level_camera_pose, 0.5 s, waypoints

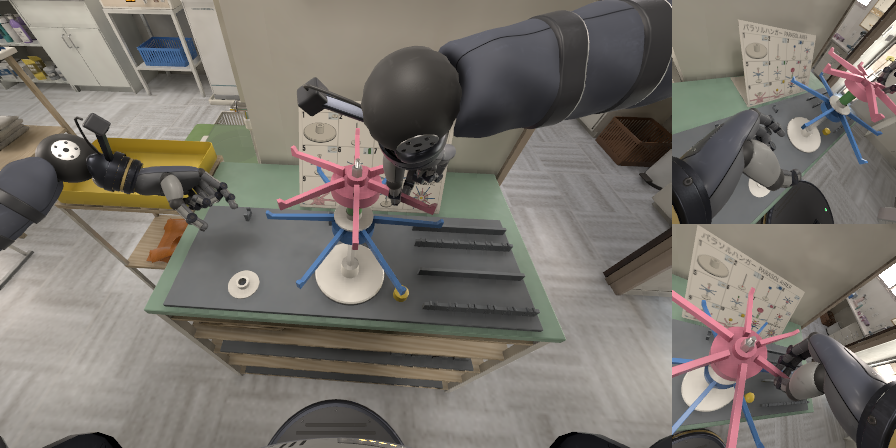R 96 300 305, 2 100 0, 47 -1 88, 3, tips 14 37 124, 23 56 125, 6 55 125, -10 43 56, -22 42 51. L -220 385 339, 67 55 -49, -45 -22 -87, 39, tips 15 -10 124, 15 -84 125, 7 -43 74, -10 -40 66, -22 -39 59. Base. Head 0 51. Camera 629, 0 78 63, 100 0 0
R524575326502600500547499588003t500500500i500500500m500500500r500500500l500500500 L445596335567555451455478413039t500500500i500500500m500500500r500500500l500500500 B500500500 E500500

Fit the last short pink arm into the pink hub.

R524573326502600500547499588018t500491500i500510500m500511500r500499502l501500500 L440624332566569470466491406039t500499500m500500499r500499500l500500499
